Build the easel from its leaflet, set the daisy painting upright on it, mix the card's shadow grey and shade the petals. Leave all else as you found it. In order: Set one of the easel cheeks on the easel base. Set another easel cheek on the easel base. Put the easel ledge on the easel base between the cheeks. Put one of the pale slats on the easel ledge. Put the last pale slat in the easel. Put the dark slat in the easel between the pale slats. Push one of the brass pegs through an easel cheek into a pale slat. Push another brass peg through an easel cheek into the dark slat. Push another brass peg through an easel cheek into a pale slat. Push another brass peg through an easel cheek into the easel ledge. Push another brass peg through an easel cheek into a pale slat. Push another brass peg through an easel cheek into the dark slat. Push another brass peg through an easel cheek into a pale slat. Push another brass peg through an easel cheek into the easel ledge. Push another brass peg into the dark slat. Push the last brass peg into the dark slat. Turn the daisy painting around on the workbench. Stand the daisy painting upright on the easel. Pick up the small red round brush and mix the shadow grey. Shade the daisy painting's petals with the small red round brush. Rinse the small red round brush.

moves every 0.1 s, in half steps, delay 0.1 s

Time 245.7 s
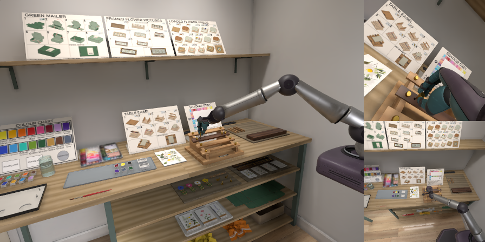C516 R528605553485594530461466586006t515532624i523552626m506553625r490543556l478542551e625528487

R502500499
R502506500
R503512503t502509497i498496498m500495497
R503516505
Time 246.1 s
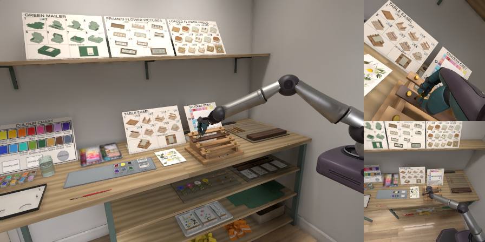C516 R528606553485594530461466586005t513532624i524551625m506554626r490543556l478542551e625528487

R500518506
hold
hold
hold
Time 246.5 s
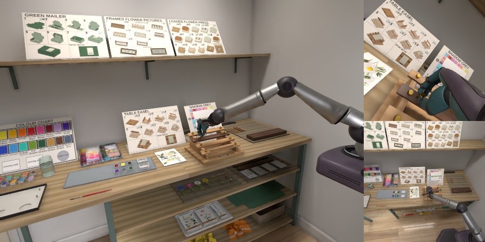C516 R527609554485594530461466586006t514532623i523552625m506553625r490543556l478542551e624530487

hold
R504500499
R504502499
R504506501
R503510503
R501514504
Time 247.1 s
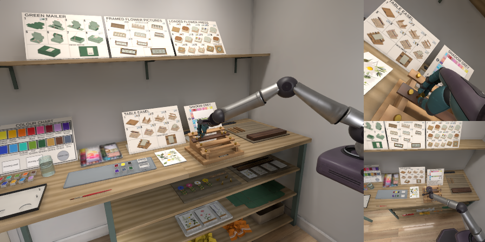C516 R527609554485594530461466586006t514532623i523552625m506553625r490543556l478542551e624531487

R501516504
R499518504
R499516504
R499510504
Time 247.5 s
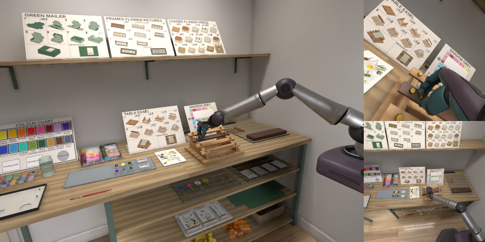C516 R527612555485594530461466586006t514532623i523552625m506553625r490543556l478542551e623533488

hold
hold
R504500499
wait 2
Rt501507499i499496499m500497499
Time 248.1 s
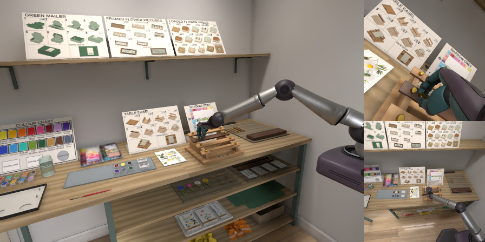C516 R527614556485594530461466586006t514532623i523552625m506553625r490543556l478542551e622534488

Rt500502500i500499500m500499500
Rt500499500i500501500m500501500
Rt500497500i500504500m500503500
Rt500495500i500506500m500506500
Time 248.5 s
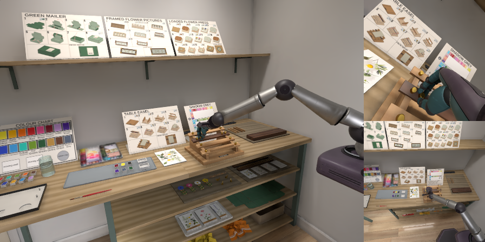C516 R527614556485594530461466586008t514530624i524552625m506554625r490543556l478542551e622534488

Rt501492500i502515500m500514500r500498504l500499502
Rt501496500i501517500m500515500r500499503l501498505
Rt501501500i500516500m500514500r500498507l500499504
Ri499506500m500505500r500499504
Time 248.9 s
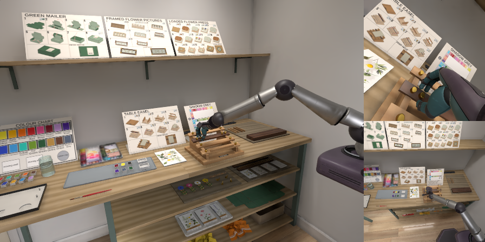C516 R527614556485594530461466586028t515524624i525567625m506567625r490542559l479540554e622534488

Ri499498501m500498501r500500504l500500502
Rr500500502
Ri500496500m500496500r500500502l500500502
Rm500498500r500500502l500500502
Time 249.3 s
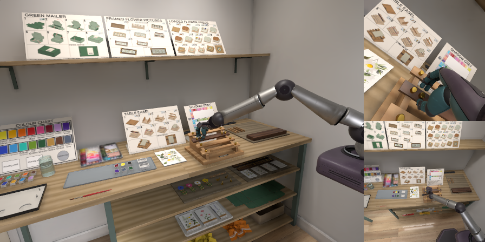C516 R527614556485594530461466586026t515527624i523568626m506568626r490541564l478540557e622534488

Rr500500502
R503494497r500499501
R507470489r500499501
R511448482l501499501
R510450484
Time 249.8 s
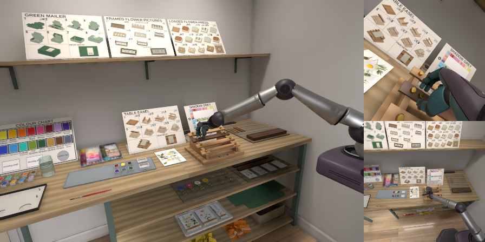C516 R527612555485594530461466586024t515527624i524566625m506566625r490540566l478540559e622533488

R507470489
hold
hold
hold
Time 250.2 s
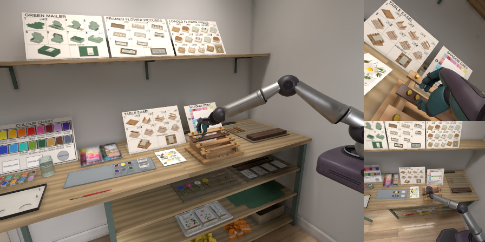C516 R528607553485594530461466586024t515527624i524566625m506566625r490540566l479539560e624529486

hold
Rt500493502i501510501m500504500r500500501
Rt498473501i500526499m500521500r499499512l500499505
Rt498454494i499551489m500541495r497523541l499506529
Rt500447483i498548485m498554485r495565546l494540545
Rt500462482i497537483m498540486r498584527l488578526
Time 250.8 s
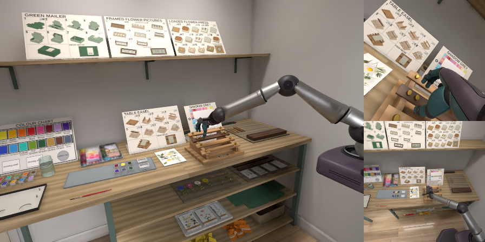C516 R528607553485594530461466586071t514503626i524592624m506586626r489540582l479537568e624529486

Rt499480487i498518489m498521490l490576499
Rt501493493m499510493r502530492l496546481
Rt502497497r501513493l502514488
Rm500504497r500508495l502506493
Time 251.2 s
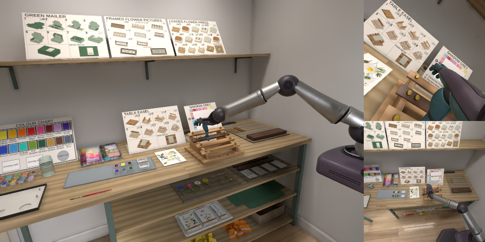C516 R528607553485594530461466586096t513465608i521629607m504626611r487623610l468617592e624529486

Rl501504496 B501505500
B503514500
R500500498 B506524500
Rl500501499 B508534500
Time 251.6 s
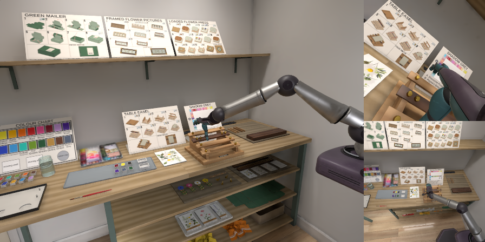C516 R526606553485594530461466586096t515464607i521630607m504630608r487630605l470624585e622529486

B510543500
B511551499
B512556499
B513561500
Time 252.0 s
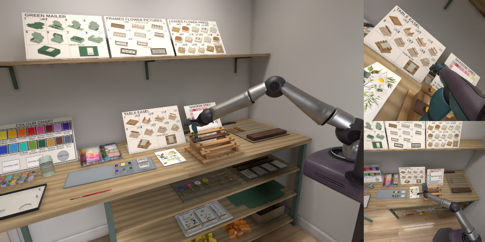C516 R509607550485594530461466586096t515463606i521630607m504630608r487631605l469625584e605529483

B514564500
B515566500
B515566499
B514564499
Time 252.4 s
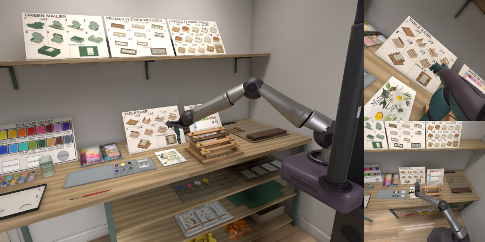C516 R482607544485594530461466586096t515463606i521630607m504630608r487631605l469625584e578529477

B513561499
B512556500
B511550500
B510543500
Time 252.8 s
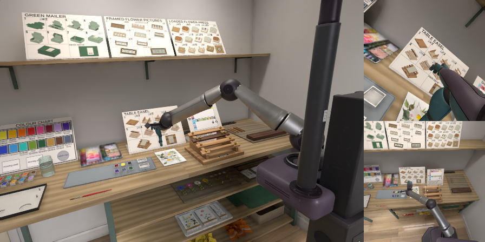C516 R456607539485594530461466586096t515463606i521630607m504630608r487631605l469625584e552529472

B508534500
B506525500
B503515500
hold
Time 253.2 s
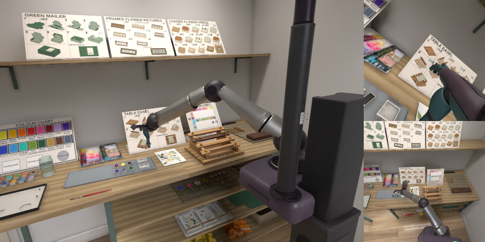C516 R441607536485594530461466586096t516463606i521630607m504630608r487631605l469625584e537528469

hold
hold
hold
hold
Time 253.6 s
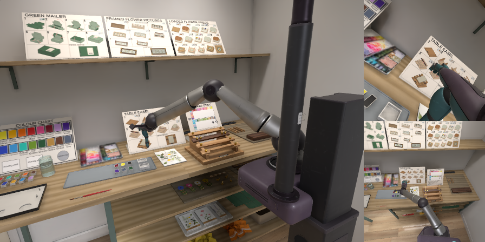C516 R440607536485594530461466586096t516463606i521630607m504630608r487631605l469625584e536528469

hold
hold
R514502501496484499500
R525508506495468497500
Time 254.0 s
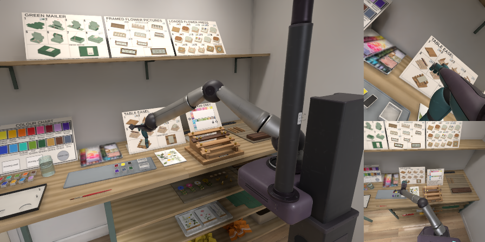C516 R439607536485594530461466586096t516463606i521630607m504630608r487631605l469625584e536529469

R534512511493456494500
R536514511491454494500
R537514509491452494500
R538514511491452494500
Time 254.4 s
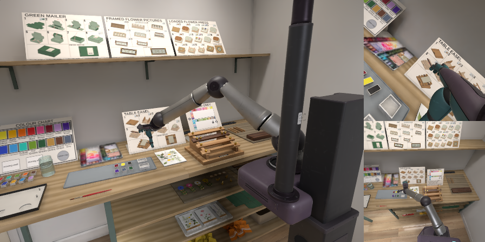C516 R444609537482596523442471576096t516463606i521630607m504630608r487631605l469625584e542525474

R542516512494452492500
R544516513494454492500
R544516513494452492500
R542512512494452492500
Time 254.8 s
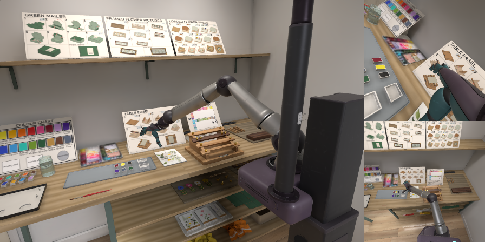C516 R450612539482597514422477558096t516463606i521630607m504630608r487631605l469625584e555527488

R542510512494452492500
R544510513496452493500
R544512513496452493500
R544514513496452491500
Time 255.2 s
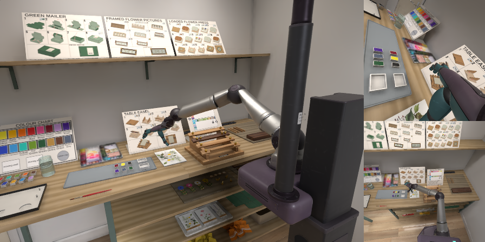C516 R456615541484598507409482538096t516463606i521630607m504630608r487631605l469625584e572541505

R542514512496452491500
R543514511499452489500
R543514511499452489500
R543514510500452490500e494560509
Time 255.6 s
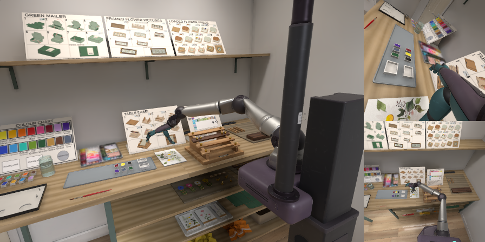C516 R464617543489599501401489507096t516463606i521630607m504630608r487631605l469625584e579555512

R542516512500452490500
R541516510502452490500
R537518509502452490500
R533526506502456492500
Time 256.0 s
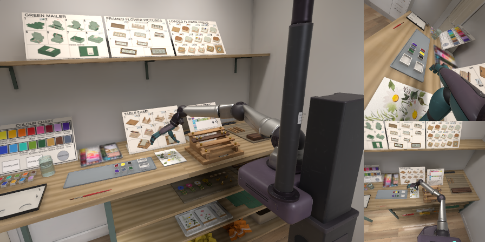C516 R472620545495600499402495479096t516463606i521630607m504630608r487631605l469625584e578564513

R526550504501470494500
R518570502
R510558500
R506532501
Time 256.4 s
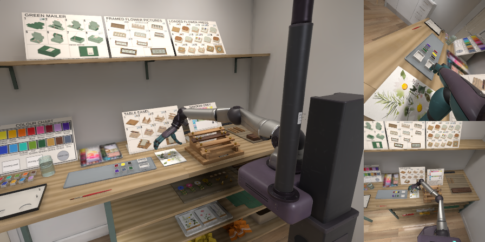C516 R476628546499600499409499459096t516463606i521630607m504630608r487631605l469625584e573570512

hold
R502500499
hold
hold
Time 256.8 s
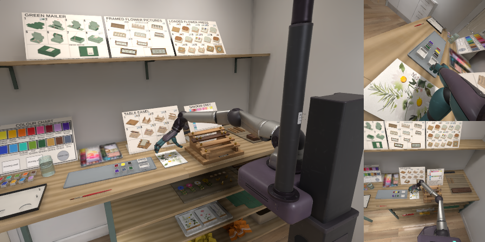C516 R476632547499600500409499459096t516463606i521630607m504630608r487631605l469625584e573572512

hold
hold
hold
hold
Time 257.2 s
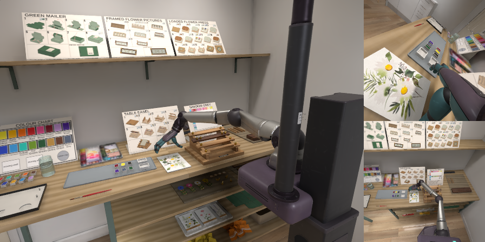C516 R476632546499600500409499459096t516463606i521630607m504630608r487631605l469625584e573572512

R510502476
R520504451
R528506435e564490518
R530506429500502500500e565488514
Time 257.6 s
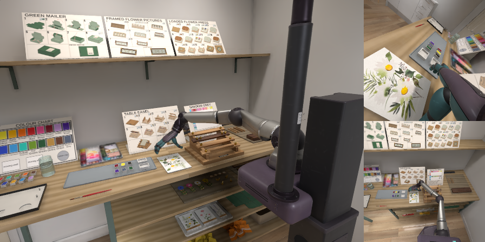C516 R477633543499600500409499459096t516463606i521630607m504630608r487631605l469625584e577571513

R528508429e559492510
R527508432
R520504451
hold
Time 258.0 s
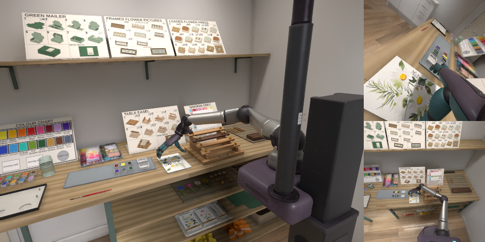C516 R482634531500600500408500460096t516463606i521630607m504630608r487631605l469625584e588568515

hold
hold
hold
R504518493
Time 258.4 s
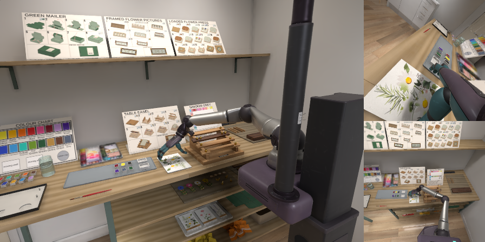C516 R483635528499600500408499460096t516463606i521630607m504630608r487631605l469625584e590568515

R505538489
R507546489
R504538493
R503528497
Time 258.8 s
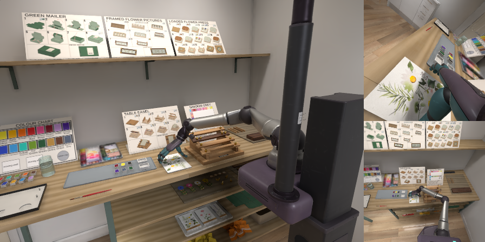C516 R484640527500600500408499460096t516463606i521630607m504630608r487631605l469625584e590570515

R503524497
hold
R502506499
hold
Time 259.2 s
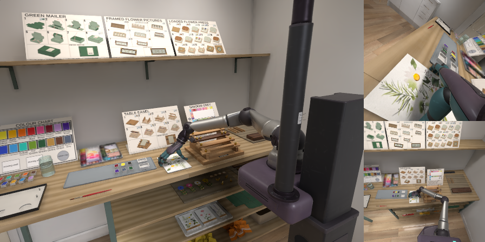C516 R484645527499600500408499460096t516463606i521630607m504630608r487631605l469625584e590572515

Rt500504504i500495504m500495504r500495504l501497504
Rt500502501i500499501m500499500
Rt500505503i500498502m500498501r500495504l501496505
Ri500499500
Rt500505503i500498501m500498501r500499501
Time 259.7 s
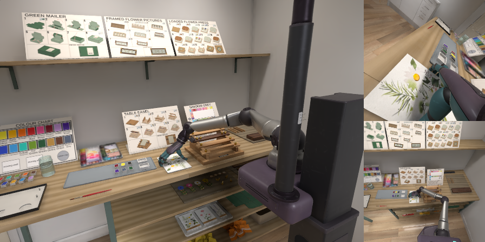C516 R484644527499600500408499460096t516465607i521628609m504629609r487627608l470622588e590572515

hold
Rr500498501
Rt499503502i500498501m500499501
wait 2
R508502485
R513502470500498500500
R520502460t501502502
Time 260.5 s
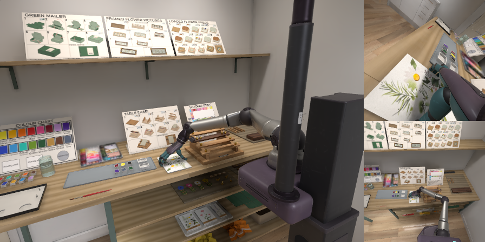C516 R484644527499600500408499460096t515466608i521627609m504629609r487627608l471620589e590572515

R521502456
R521502458e522492501
R518502459500502500500e522494501
R515502463500514500500
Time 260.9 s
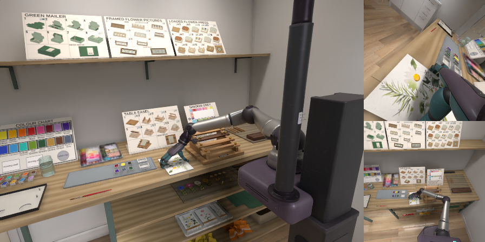C516 R487644520499600500409499460096t515466608i521627609m503629609r487627608l471620589e594570516

R515502465500530500500
R514502468498542500500
R511502472498548500500
R510502476500548500500
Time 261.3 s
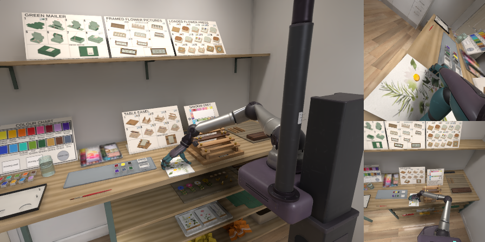C516 R489644515499600500404499472096t514466608i521627609m504629609r487627608l471620589e597563515

R507502479500550500500t503503502i499498502l501499501
R509504480500550500500
R508504483500548500500
R508504485498544500500
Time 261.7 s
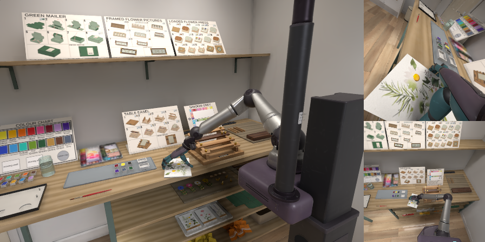C516 R490644511499600501400499501096t515466608i521627609m505629609r487627608l471620590e591543510

R507502487498538500500
R506502491498536500500
R506500493500540500500
R503500495500544500500i500498501m498496502r499498501
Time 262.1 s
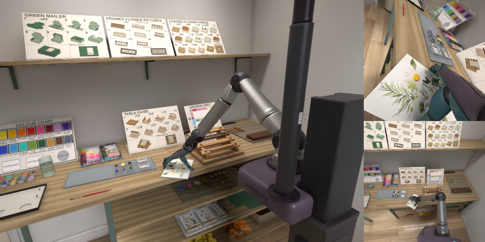C516 R490645508499600500403499523096t515466608i521627609m505630608r488627608l471619590e568522492

R503498495502546499500
R503498495502546499500
R504500493502546499500
R504500493500546500500
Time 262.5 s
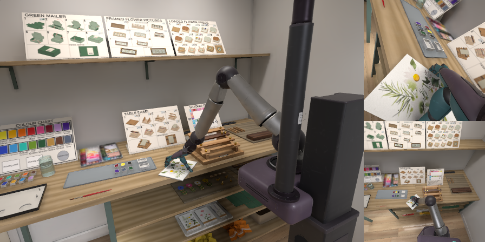C516 R491645507500600500411500546096t516466608i521627610m503629609r487626608l471619590e549515471

R504500493500546500500m500499501
R504500493500546500500
R504500493500546500500t500502502
R502500492500546500500
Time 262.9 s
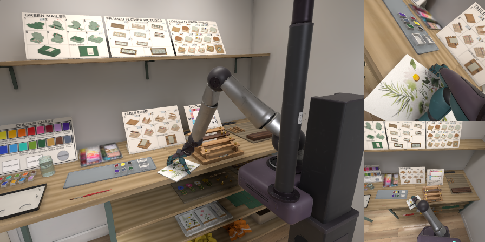C516 R491645506500600500426500568096t517467608i521627610m504628610r487626608l471619590e539516455

R502500492502546500500r500498501
R501500494502546500500t501503502i500498501m500498501
R501500494502544500500l500499501
R501500496500544500500
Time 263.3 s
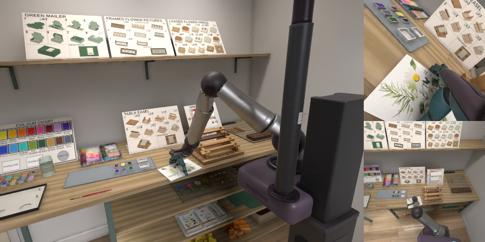C516 R491645506500600500447500585096t516466609i521626610m504628610r487626608l471619590e531519440

R503500497500544500500t501503502
R501500496500546500500
R501500496502546500500m499499501
R501500496502546500500
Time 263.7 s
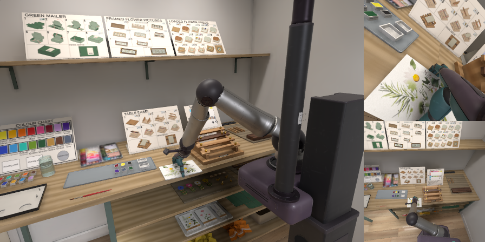C516 R491645505500600500470500595096t516466609i521626610m504628610r487626608l471618591e526526427

R500500498500544500500
R500500498500544500500
R502500499500544500500e484546463
R502500499500544500500t500502501r501498502
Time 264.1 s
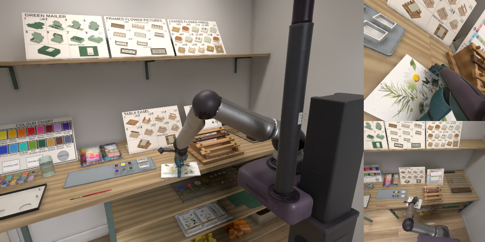C516 R491644505500600500496500600096t516467609i521626610m504628610r487626608l471618591e522534417

R502500500500544500500
R502500500500544500500
R502500500500544500500r500496502
R502500500500544500500
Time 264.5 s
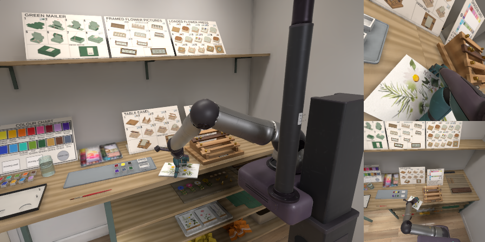C516 R491644505500600500522500598096t515466608i521626610m504627610r488626609l471618591e520541413

R502502500500544500500m501500500r499496502
R502502500500544500500i500499501m501499500r499497502
R502500500500544500500t500503502
R501500502500544500500m500499501
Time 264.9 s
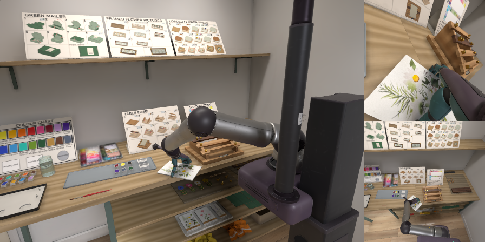C516 R491644506500600500547499588096t515466608i521626610m504627610r487625609l471618591e518547413

R501502502500544500500t501503502r500497502
R503502503500544500500
R503502503500544500500
R503502503498546500500
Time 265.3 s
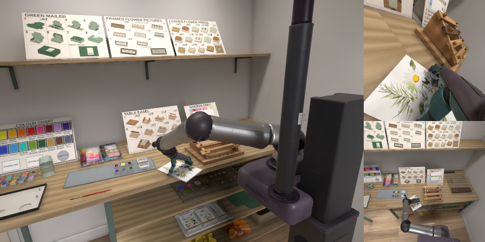C516 R491644506501600501565499576096t515467608i521626610m504627611r487625610l471618591e516552416

R501502502498546500500
R501502502500544500500
R502502500500544500500
R504502501500542500500
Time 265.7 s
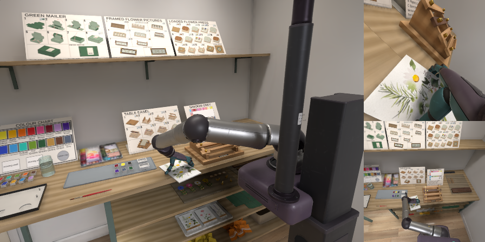C516 R491644507501600500585499553096t515467608i521626610m504627611r487625610l471618591e514555422

R502502500500530502500m499499500
R502502500
Rt502503502m500499500
R502502499498502500500
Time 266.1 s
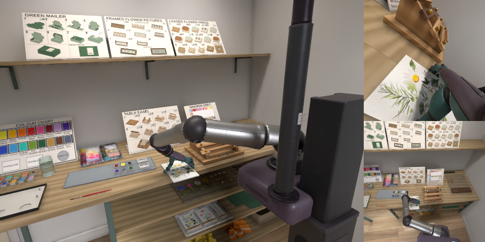C516 R491644507501600501593499536096t515467608i521626610m504627611r487625610l471618591e513557427

hold
hold
Ri499500500
Rt501502502r499498501
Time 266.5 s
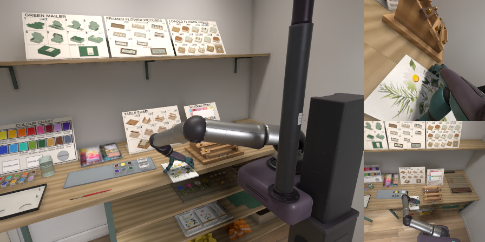C516 R491644507501600500593499536096t516466608i521626610m504627611r487625610l471618591e513558428

Rt500501501i500499500r500499500
Rt500500499i500501499m500501499r500501499l500501499
Rm500502499r500501499
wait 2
R502470500t501500501
R504442501
R502416500i500502498m500501499r500502498l499502497
